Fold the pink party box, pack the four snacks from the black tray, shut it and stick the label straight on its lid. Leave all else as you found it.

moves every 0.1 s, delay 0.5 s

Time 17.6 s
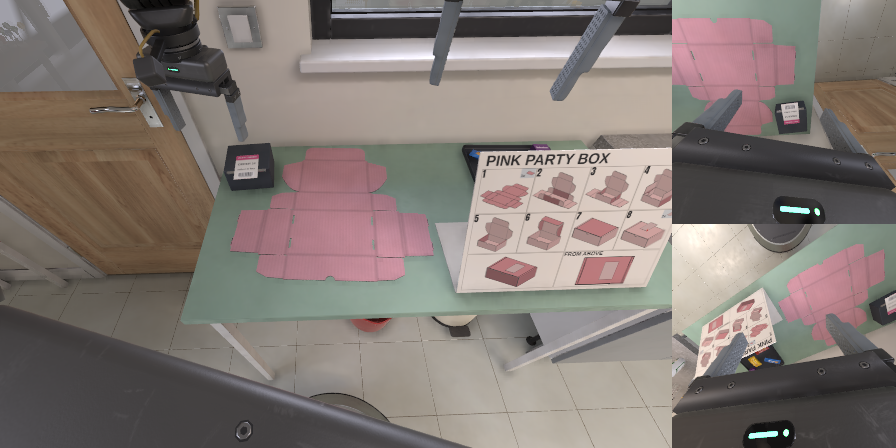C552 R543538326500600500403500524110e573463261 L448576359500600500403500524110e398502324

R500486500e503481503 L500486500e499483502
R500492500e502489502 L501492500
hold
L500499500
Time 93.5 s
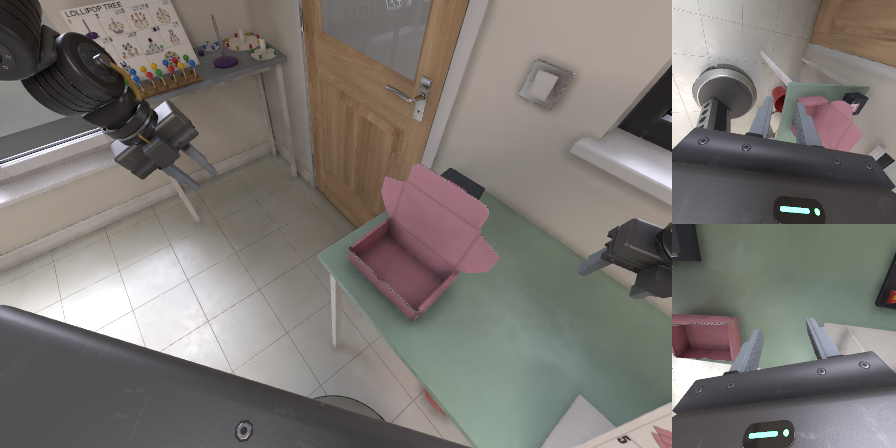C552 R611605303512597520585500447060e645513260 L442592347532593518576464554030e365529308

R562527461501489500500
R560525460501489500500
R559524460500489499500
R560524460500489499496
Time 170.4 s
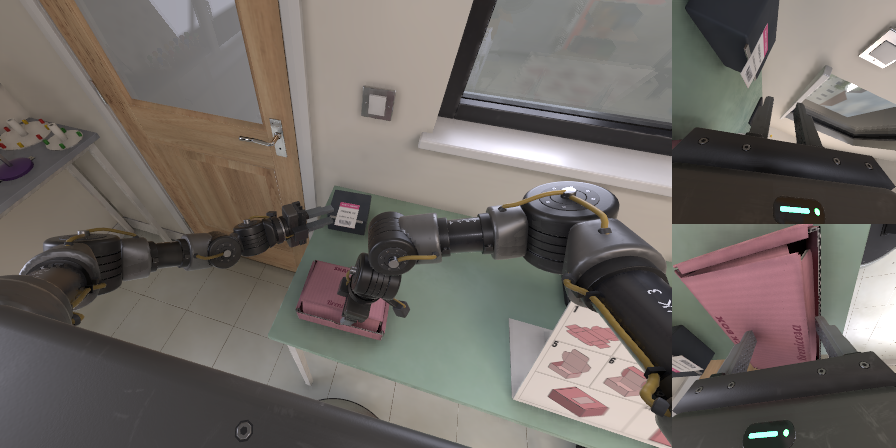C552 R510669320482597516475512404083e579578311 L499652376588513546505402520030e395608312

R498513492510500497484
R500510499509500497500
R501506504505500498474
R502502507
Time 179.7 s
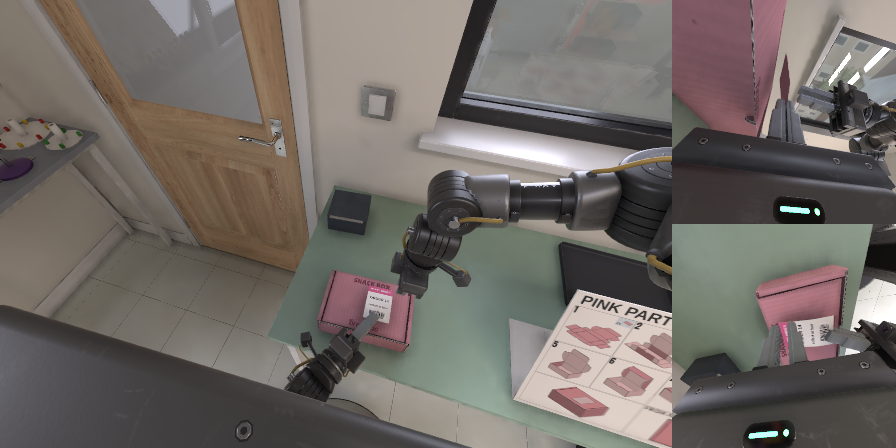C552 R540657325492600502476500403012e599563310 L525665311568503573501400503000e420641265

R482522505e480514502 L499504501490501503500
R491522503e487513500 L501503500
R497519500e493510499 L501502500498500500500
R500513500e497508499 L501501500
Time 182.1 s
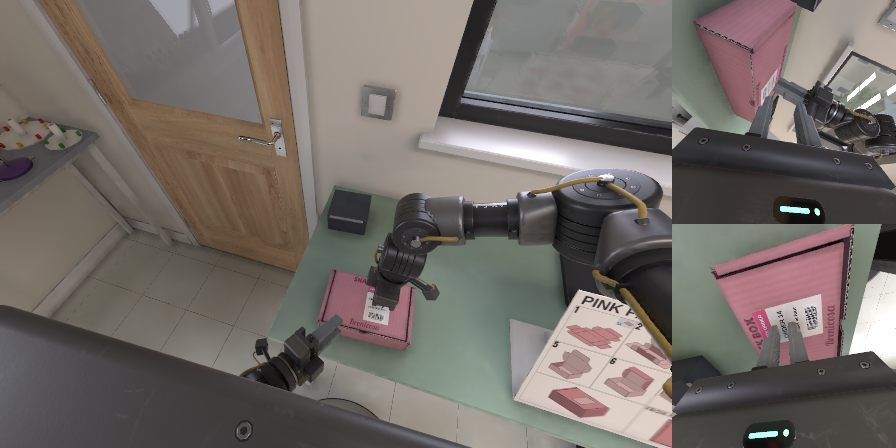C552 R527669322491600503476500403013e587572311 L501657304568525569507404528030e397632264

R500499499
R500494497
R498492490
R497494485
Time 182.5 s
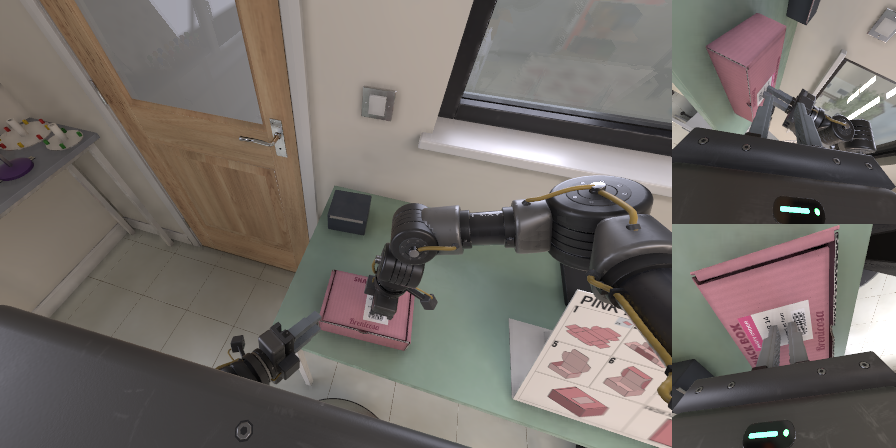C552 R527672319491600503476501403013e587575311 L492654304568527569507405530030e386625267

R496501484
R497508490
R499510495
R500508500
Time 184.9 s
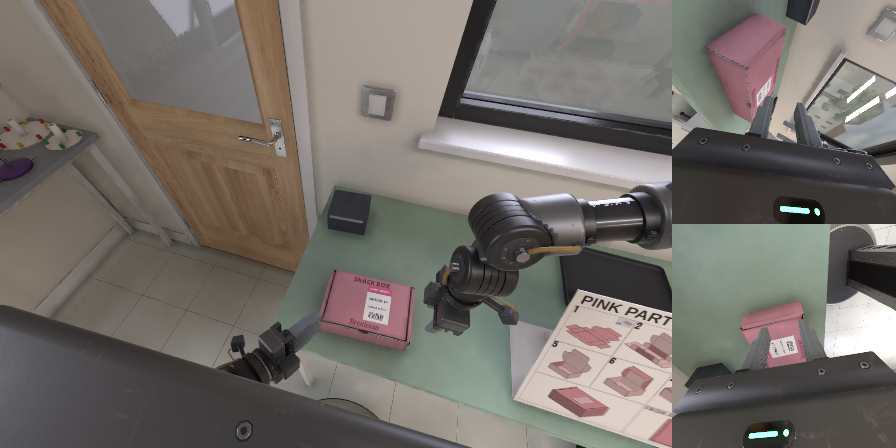C552 R552651305491600502476500403040e614559304 L492653304568527569507405530030e386625266

hold
hold
hold
hold
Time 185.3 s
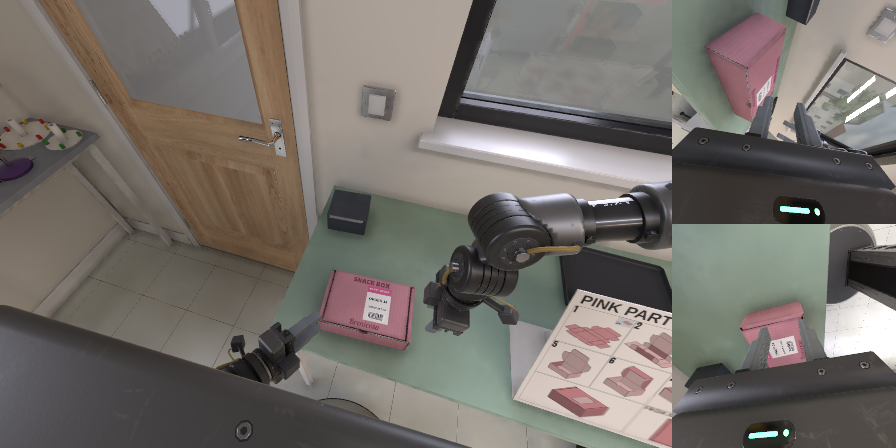C552 R552651305491600502476500403040e613559304 L492653304568527569507405530030e386625266

hold
hold
hold
hold
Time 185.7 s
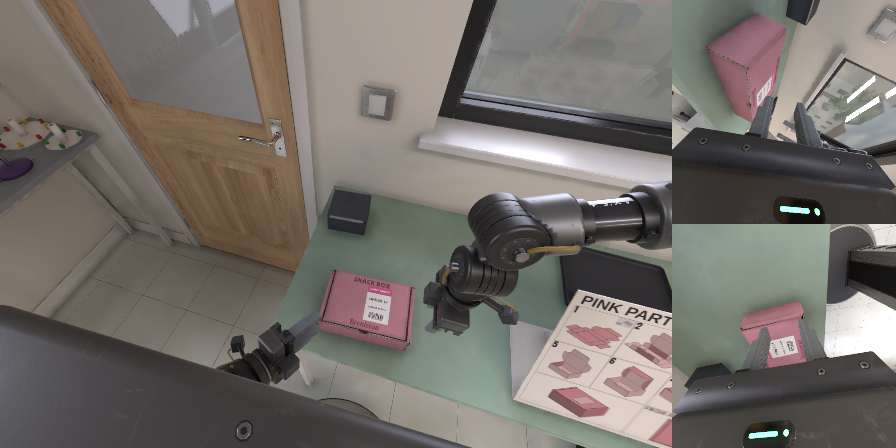C552 R552651305491600502476500403040e614559304 L492654304568527569507405530030e386625266

hold
hold
hold
hold
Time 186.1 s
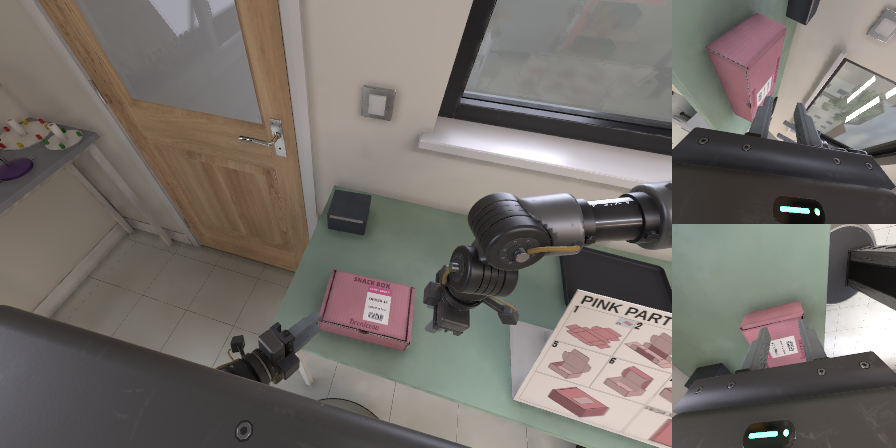C552 R552651305491600502476500403040e614559304 L492654304568527569507405530030e386625266

done
